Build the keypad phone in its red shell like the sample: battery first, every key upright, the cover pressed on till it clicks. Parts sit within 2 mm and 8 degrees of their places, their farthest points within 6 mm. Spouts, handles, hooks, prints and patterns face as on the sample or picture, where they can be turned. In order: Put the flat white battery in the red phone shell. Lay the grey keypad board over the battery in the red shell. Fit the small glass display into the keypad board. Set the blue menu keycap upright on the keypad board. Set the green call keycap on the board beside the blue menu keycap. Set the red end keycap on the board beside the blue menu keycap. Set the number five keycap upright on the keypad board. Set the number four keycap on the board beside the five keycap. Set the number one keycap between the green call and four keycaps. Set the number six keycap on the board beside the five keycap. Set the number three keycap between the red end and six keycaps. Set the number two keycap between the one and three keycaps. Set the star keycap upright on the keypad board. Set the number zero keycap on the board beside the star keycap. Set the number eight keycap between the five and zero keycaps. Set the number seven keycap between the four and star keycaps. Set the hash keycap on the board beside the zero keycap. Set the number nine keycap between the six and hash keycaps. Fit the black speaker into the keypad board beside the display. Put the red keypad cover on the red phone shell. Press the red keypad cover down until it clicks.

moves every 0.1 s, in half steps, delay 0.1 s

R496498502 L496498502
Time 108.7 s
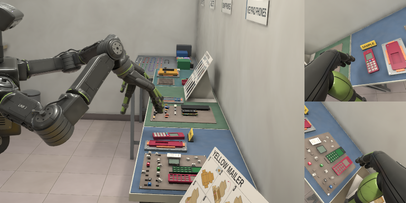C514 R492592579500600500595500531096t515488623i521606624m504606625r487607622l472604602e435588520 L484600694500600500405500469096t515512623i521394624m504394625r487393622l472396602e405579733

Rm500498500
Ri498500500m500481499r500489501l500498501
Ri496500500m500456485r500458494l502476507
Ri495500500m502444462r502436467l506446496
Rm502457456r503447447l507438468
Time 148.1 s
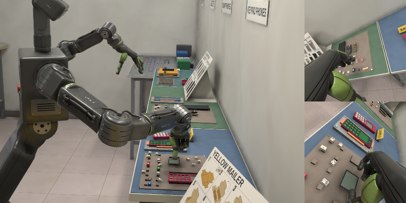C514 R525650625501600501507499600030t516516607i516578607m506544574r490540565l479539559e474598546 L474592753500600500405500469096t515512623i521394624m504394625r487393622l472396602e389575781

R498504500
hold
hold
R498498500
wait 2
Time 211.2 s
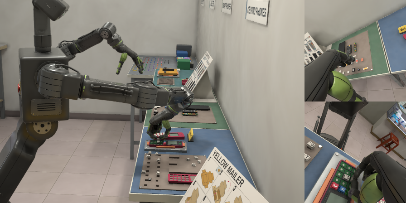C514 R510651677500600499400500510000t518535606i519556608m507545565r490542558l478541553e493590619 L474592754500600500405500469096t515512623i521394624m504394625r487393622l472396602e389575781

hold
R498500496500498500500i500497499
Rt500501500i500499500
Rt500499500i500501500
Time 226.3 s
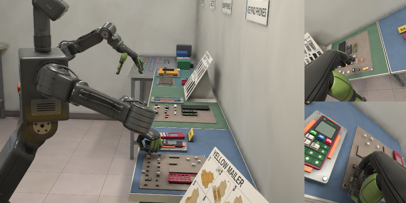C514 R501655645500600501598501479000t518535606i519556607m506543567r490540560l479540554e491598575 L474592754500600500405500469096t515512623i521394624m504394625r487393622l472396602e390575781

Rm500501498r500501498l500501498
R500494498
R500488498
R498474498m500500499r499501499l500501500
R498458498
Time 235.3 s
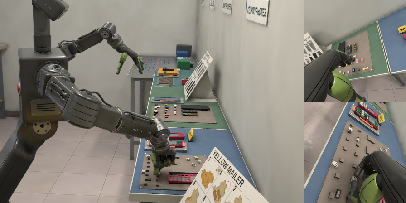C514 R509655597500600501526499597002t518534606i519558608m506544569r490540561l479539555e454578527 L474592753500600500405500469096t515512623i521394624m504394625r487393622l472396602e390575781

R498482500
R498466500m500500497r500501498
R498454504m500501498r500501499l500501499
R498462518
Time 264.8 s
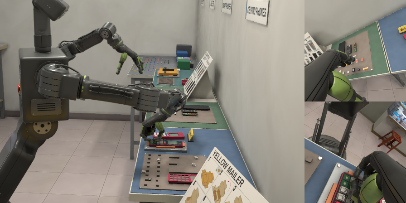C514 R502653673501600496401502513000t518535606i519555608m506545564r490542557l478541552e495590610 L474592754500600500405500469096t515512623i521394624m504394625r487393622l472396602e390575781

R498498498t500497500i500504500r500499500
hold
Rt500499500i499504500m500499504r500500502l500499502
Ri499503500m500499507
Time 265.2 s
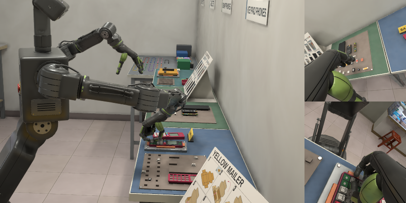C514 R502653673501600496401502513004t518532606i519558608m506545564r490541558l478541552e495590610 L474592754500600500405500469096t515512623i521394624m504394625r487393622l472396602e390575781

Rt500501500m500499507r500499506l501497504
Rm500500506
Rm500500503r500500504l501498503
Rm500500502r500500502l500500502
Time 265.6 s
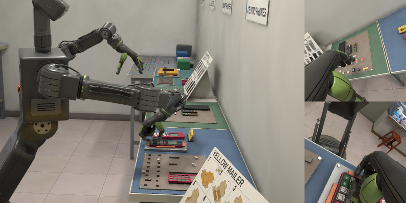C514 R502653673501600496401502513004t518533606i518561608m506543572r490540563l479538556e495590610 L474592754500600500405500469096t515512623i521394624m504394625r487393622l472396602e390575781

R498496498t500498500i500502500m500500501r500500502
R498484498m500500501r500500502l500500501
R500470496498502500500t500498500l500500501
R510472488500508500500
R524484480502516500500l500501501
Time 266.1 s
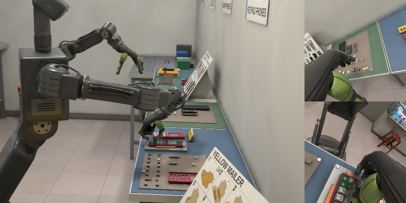C514 R502650673501600495401502513007t518531606i518563608m506543574r490540566l478538558e496589610 L474592754500600500405500469096t515512623i521394624m504394625r487393622l472396602e390575781

R549494459502532500500
R573498441502548500500
R587498431502556500500e503498442
R589498429504558500500e501494444
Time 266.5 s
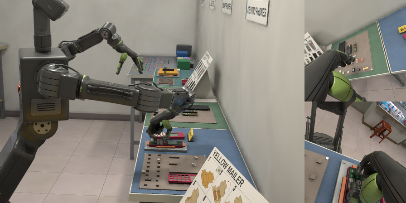C514 R513648665500600496406502535007t518531606i518563608m506543574r490540566l478539559e497589601 L474592754500600500405500469096t515512623i521394624m504394625r487393622l472396602e390575781

R591498429504560498500e499494448
R591498429502560498500
R589498431502560498500
R581502437502554498500
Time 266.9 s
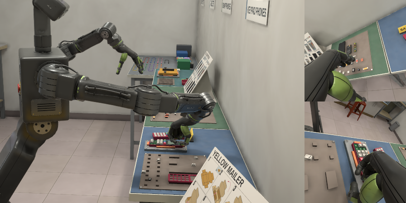C514 R533648650499600499431500572007t518531606i518563608m506543574r490540566l478539559e496588590 L474592754501600500405500469096t515512623i521394624m504394625r487393622l472396602e389575781

R559512451502540498500
R536524470502526498500
R514528486500512498500
R502524496
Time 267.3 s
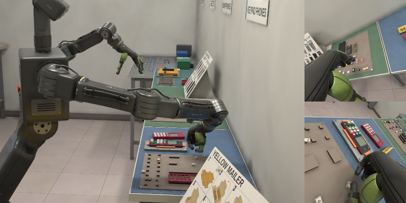C514 R546651640499600501457499590007t518531606i518563608m506543574r490540566l478539559e496590587 L474592753500600500405500469096t515512623i521394624m504394625r487393622l472396602e389575781

R498514500
hold
hold
hold
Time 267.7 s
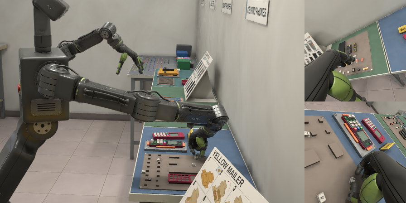C514 R547655640500600500458500591007t518531606i518563608m506543574r490540566l478539559e495592588 L474592754500600500405500469096t515512623i521394624m504394625r487393622l472396602e389575781

hold
R496502498
R496506498500502498500
R498508498
R498508498
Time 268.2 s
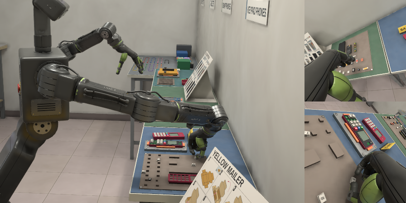C514 R547655640500600500458500591007t518531606i518563608m506543574r490540566l478539559e495592587 L474592754500600500405500469096t515512623i521394624m504394625r487393622l472396602e389575781

hold
hold
Rt500505500i500495500
hold
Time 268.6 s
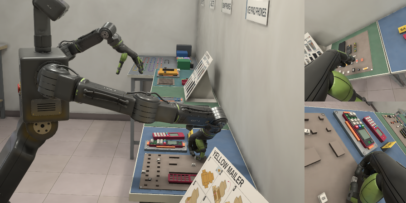C514 R547657640501600500459500591007t518531606i518563608m506543574r490540566l478539559e495593587 L474592754500600500405500469096t515512623i521394624m504394625r487393622l472396602e389575781

Ri500495500
Ri501495500
Rt500499499i500498499
Rt501501498i501496497m500500497r500500497l501500498
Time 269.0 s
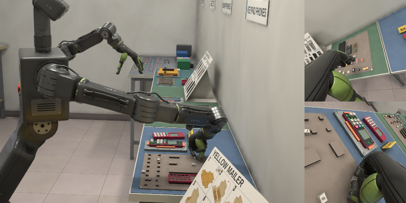C514 R547656640501600500459500591001t518535607i518559609m506543574r490540566l478539559e495593587 L474592754500600500405500469096t515512623i521394624m504394625r487393622l472396602e389575781

hold
Rt501505498i501496498m500500497r500500497l501501497
Rt500505498m500500497r500500497
Rm500500497r500500497l501500498
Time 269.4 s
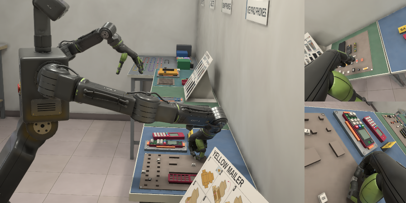C514 R547657640501600500459500591002t518533606i519558607m506543571r490540563l479539557e495593587 L474592754500600500405500469096t515512623i521394624m504394625r487393622l472396602e389575781

Rm500500497r500500497l500500498
hold
Rm500500497r500501497l500500498
R498496498
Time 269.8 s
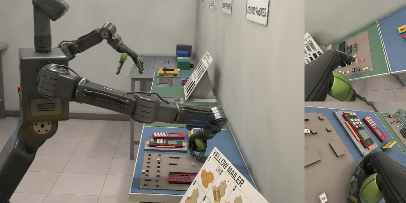C514 R547657640501600500459500591002t518534606i519558608m506544568r490540560l479540554e495593587 L474592754500600500405500469096t515512623i521394624m504394625r487393622l472396602e389575781

R498490498m500501498l500501498
R498478498
R498462498i500496499m500501499r500501499
R496454500502502500500e504474488
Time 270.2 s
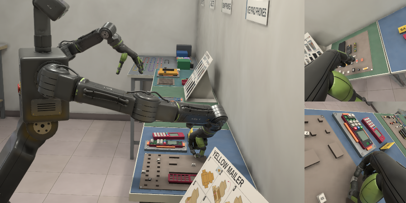C514 R547654640501600500459500591002t518534606i519558608m506544565r490541558l478541552e495592587 L474592754500600500405500469096t515512623i521394624m504394625r487393622l472396602e389575781

R492456502
R476468514500508500500
R454482535500516500500
R435492551500524500500
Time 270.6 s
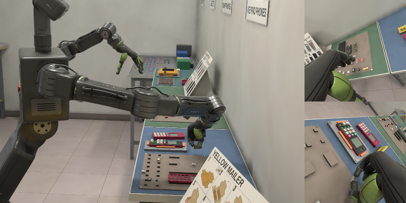C514 R544646642501600500463500593002t518534606i518558609m506545565r490542557l478541552e495587581 L474592754500600500405500469096t515512623i521394624m504394625r487393622l472396602e389575781

R421498561500530500500
R413500567500532502500e490486466
R411498569502532502500e498478484
R411496569502532500500
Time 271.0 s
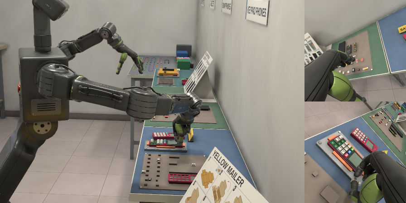C514 R527646656500600500484500599002t518534606i518558609m506545565r490542557l478541552e493585572 L474592753500600500405500469096t515512623i521394624m504394625r487393622l472396602e389575781

R413498567502532500500
R423498559502528500500
R439500545502522502500
R460508529500516502500
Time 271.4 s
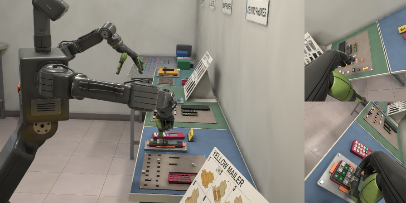C514 R510646670500600501505499600002t518534606i518558609m506545565r490542557l478541552e494580573 L474592754500600500405500469096t515512623i521394624m504394625r487393622l472396602e390575781

R482520512
R494522502
hold
hold
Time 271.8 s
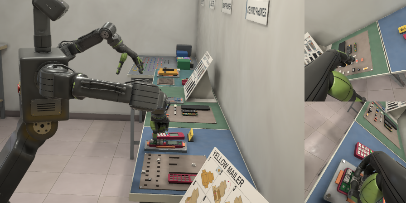C514 R506650673499600501510499600002t518534606i518558609m506545565r490542557l478541552e495580577 L474592754500600500405500469096t515512623i521394624m504394625r487393622l472396602e390575781

hold
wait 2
R500500498
R500504498500498502500
R498508498500496504500e502500508
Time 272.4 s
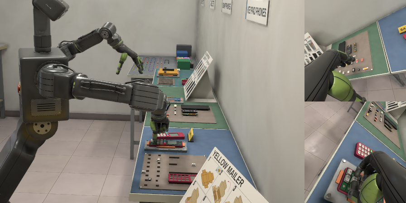C514 R506650673499600501510499600002t518534606i518558609m506545565r490542557l478541552e495581576 L474592754501600500405500469096t515512623i521394624m504394625r487393622l472396602e390575781

R498510498500496506500
R500508498500496504500
R498504498500496504500
hold
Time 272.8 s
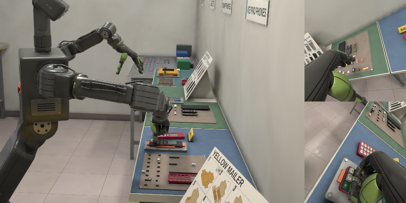C514 R506652673496600500507500600002t518534606i518558609m506545565r490542557l478541552e495582578 L474592754500600500405500469096t515512623i521394624m504394625r487393622l472396602e390575781

Rt500503499i501497498
R498500498t500501499i500499499
Rt500499500i500501500
Rt500497500i499504500
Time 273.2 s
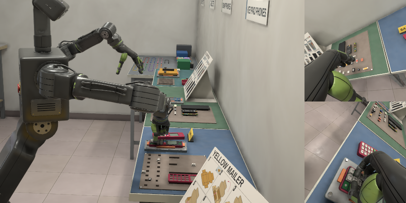C514 R506652673495600500506500600002t518534606i518558608m506545565r490542557l478541552e495582578 L474592754500600500405500469096t515512623i521394624m504394625r487393622l472396602e390575781

Rt500496500
Rt500498500i499504500m500499503r500500502l500500502
Ri500502500m500499505r500500504l500499504
Rt500501500m500499507r500499503l500499503
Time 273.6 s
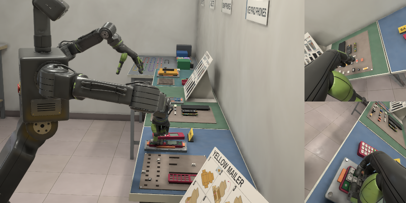C514 R506652673495600500506500600008t518530606i518562608m506544565r490542558l478541553e495582578 L474592754500600500405500469096t515512623i521394624m504394625r487393622l472396602e390575781

Rm500500506r500497504
Ri500500499m500500505r500498504l500500502
hold
R498494498i500499499r500501503l501499504
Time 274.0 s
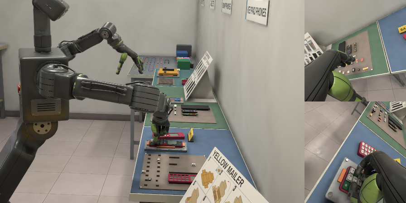C514 R506652673495600500506500600007t518531606i518563608m506543573r490539563l478540556e495582578 L474592754500600500405500469096t515512623i521394624m504394625r487393622l472396602e390575781

R498482498t500503499i501497499m500500499r500501501l501499502
R500470496500502500500t500501500i500500501m500500501r500501501l501499502
R500472490500512500500t500502499i500498499m500500499l501500500
R502484478500526498500t500500501i500500501m500500501l500500501
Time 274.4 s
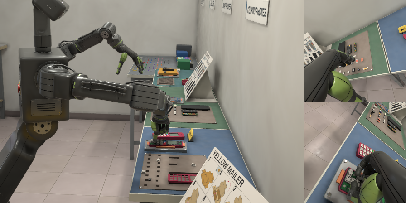C514 R506649673495600500506500600004t518533606i518561607m507543573r490540565l479539559e495581577 L474592754500600500405500469096t515512623i521394624m504394625r487393622l472396602e390575781

R501494462500544498500e487494460
R501498452500558498500
R501498446500570498500
R503498438498582498500
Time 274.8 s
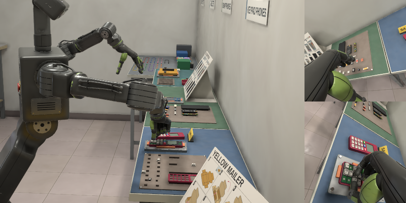C514 R507648666496600501535500594004t518533607i518561608m507543574r490540566l479539560e492579569 L474592754501600500405500469096t515512623i521394624m504394625r487393622l472396602e389574781

R505496434500590498500
R507496432500592498500
R505498430498594498500e496518494
R505498430498594498500e502514510
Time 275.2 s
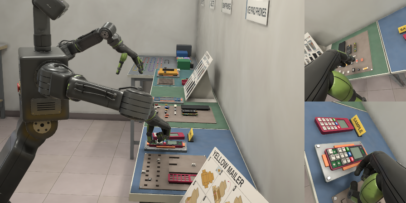C514 R508647652498600503584500554004t518533607i518561608m507543574r490540566l479539560e488584562 L474592754500600500405500469096t515512623i521394624m504394625r487393622l472396602e389575781

R505498430496594498500e508510516
R503498432496592500500e508514518
R501504440496580500500e506518518
R501518456498558500500e504516518
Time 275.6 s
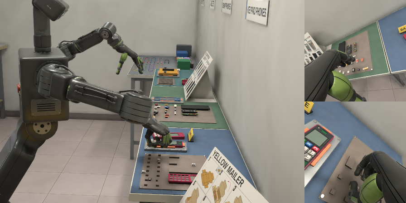C514 R509647637500600503599500488004t518533607i518561608m507543574r490540566l479539560e489587563 L474592754500600500405500469096t515512623i521394624m504394625r487393622l472396602e390575781

R500530474498534502500e502518512
R498532488498514502500
R498524496
R498512498
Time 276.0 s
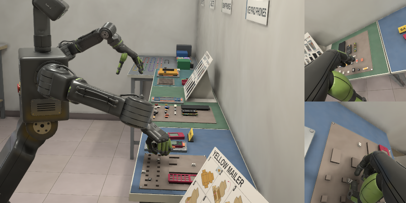C514 R510653631500600502592501460004t518533607i518561608m507543574r490540566l479539560e489591565 L474592754500600500405500469096t515512623i521394624m504394625r487393622l472396602e390575781

R498502498500500500500
hold
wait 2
R500502498
R500506498
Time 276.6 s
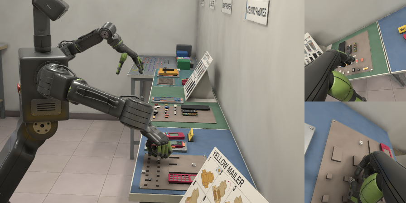C514 R509655631500600501592501460004t518533607i518561608m507543574r490540566l479539560e489592565 L474592754500600500405500469096t515512623i521394624m504394625r487393622l472396602e390575781

R500510498500502500500
R498508500
R498504500
hold
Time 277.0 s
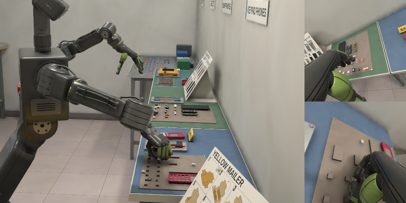C514 R510656631500600501591501459004t518533607i518561608m507543574r490540566l479539560e489593566 L474592754500600500405500469096t515512623i521394624m504394625r487393622l472396602e390575781

hold
Rt500505500i500494500
hold
hold
Ri501494499
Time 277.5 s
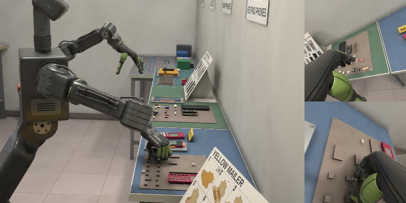C514 R510657631500600501591501459000t518536607i518557609m507543574r490540566l479539560e489593566 L474592754500600500405500469096t515512623i521394624m504394625r487393622l472396602e390575781

Rt500499498i501497498m500500499l500500499
Rt500501497i501496497m500500497r500500497l500500497
Rl501500497
Rt500505498i500496499m500500497
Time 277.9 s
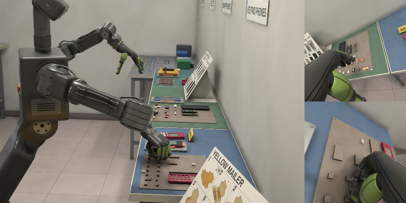C514 R510657631500600501591501459000t518535606i519555608m507543573r490540565l479539559e489593566 L474592754500600500405500469096t515512623i521394624m504394625r487393622l472396602e390575781

Rm500500497r500500497l501501497
Rm500500497
Rt501505498i501496498m500500497r499500497
Ri501496497m500500497r499500497l500500498
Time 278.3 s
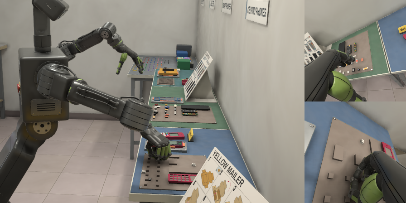C514 R510657631500600501591501459000t517535606i519555609m507543569r491540561l479540555e489593566 L474592754500600500405500469096t515512623i521394624m504394625r487393622l472396602e390575781

R500494498
R500484498t501504498m500500497r500501498l500501498
R498468498
R498456500
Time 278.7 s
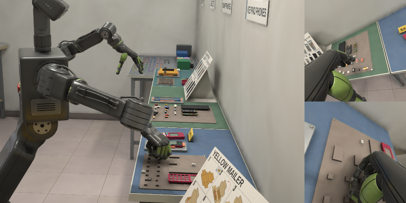C514 R510655631500600501591501459000t518535607i519555608m507544566r490540559l479540553e489592566 L474592754500600500405500469096t515512623i521394624m504394625r487393622l472396602e390575781

R498454506500498500500
R498462520500496500500m500501500r500501499e512478518
R495478552500490500500
R493490584500482500500
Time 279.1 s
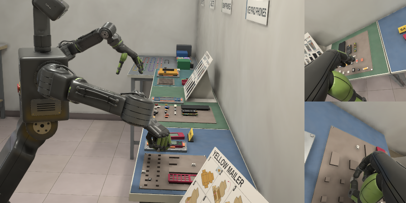C514 R510647633500600501592501460000t518535607i519555608m507544565r490541558l479541553e490589567 L474592753500600500405500469096t515512623i521394624m504394625r487393622l472396602e390575781

R491498604500478500500
R490498614500476500500e521504598
R490498614500476500500e515500598
R490498610502476498500e507502596
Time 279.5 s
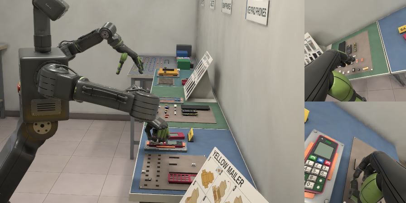C514 R508646654499600501597501475000t518535607i519555608m507544565r490542557l479541552e495590585 L474592754500600500405500469096t515512623i521394624m504394625r487393622l472396602e390575781

R491500590502480498500e501504578
R495502566502486500500e499502556
R496514534502492500500
R498526510
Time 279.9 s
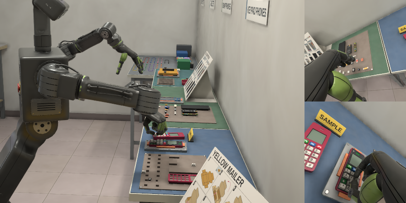C514 R507646675499600501599501489000t518535607i519555608m507544565r490542557l479541552e496590602 L474592754501600500405500469096t515512623i521394624m504394625r487393622l472396602e390575781

R498520498
hold
hold
hold
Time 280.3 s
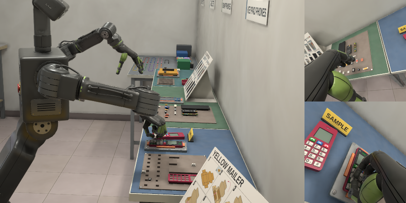C514 R506650676500600501600501490000t518535607i519555608m507544565r490542557l479541552e496592603 L474592754501600500405500469096t515512623i521394624m504394625r487393622l472396602e390575781

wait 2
R500500496
R500504498502502500500
R498506498504502500500
R498506498504502500500
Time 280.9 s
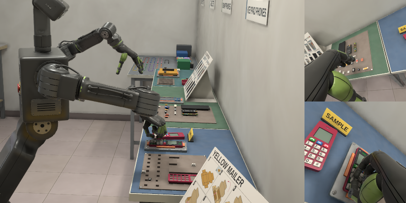C514 R507651676500600502599501490000t518535607i519555608m507544565r490542557l479541552e496592603 L474592754500600500405500469096t515512623i521394624m504394625r487393622l472396602e390575781

R498502496
Rt500503498i500497498
Rt500501499i500499499
Rt500499500i500501500
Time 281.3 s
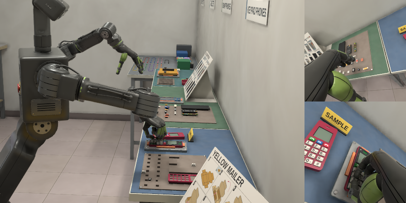C514 R506652676499600504599501489000t518535607i519555608m507544565r490542557l479541552e496593602 L474592754500600500405500469096t515512623i521394624m504394625r487393622l472396602e390575781

Rt500497500i500504500
Rt500496500
Rt500499500i499505500m500499503r500500502l500499502
Rm500499506l500499504
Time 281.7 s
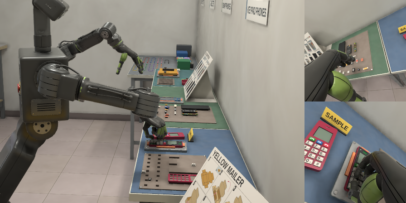C514 R506652676500600504599501489004t518532606i519558608m507544565r490542557l479541552e496593602 L474592754500600500405500469096t515512623i521394624m504394625r487393622l472396602e390575781

Rm500500506r500499506l500499503
Rm499500506r500499504
Rm500499503r500500504l500500502
Rm500500502r500500502
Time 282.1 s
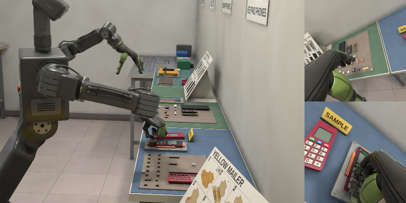C514 R506652676500600504599501489004t518533606i518561608m507544571r490541562l478540556e496593602 L474592754500600500405500469096t515512623i521394624m504394625r487393622l472396602e390575781

R500496498m500500502r500500502
R500484498r500500502l500500502
R500474496502498500500r500500502
R506478484500490500500r500499501
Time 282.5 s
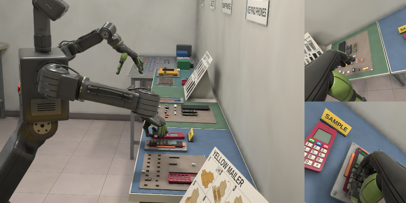C514 R507650676500600504599501489004t518533606i518561608m506543574r490541565l478540558e496593602 L474592754500600500405500469096t515512623i521394624m504394625r487393622l472396602e390575781

R518490468500478500500
R537496443500460500500l501499501e501476408
R553498421498442500500e492466374
R559500407498434500500e476470358
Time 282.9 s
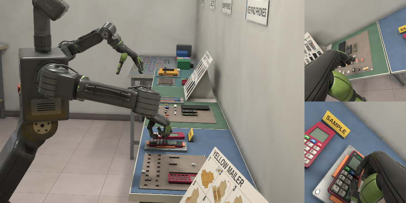C514 R512648668499600503599501511004t518533606i518561608m506543574r490540566l479539559e496589591 L474592754501600500405500469096t515512623i521394624m504394625r487393622l472396602e390575781

R559500405498430500500e464472366
R559500405498428500500e458470387
R557500409500430500500e461464413
R551496423502440500500e469462438
